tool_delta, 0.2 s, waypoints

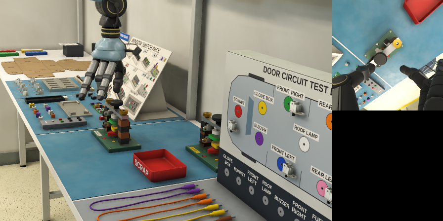R -166 385 1504, 0 100 -1, -35 -1 -94, 64, tips 0 -45 170, 30 125 157, 0 43 172, -30 124 157. Base. Camera 564, 1 28 96, 100 -4 0

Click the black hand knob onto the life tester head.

R473542470500500500501t500499500i500500499m500499499r500501500 B500500499
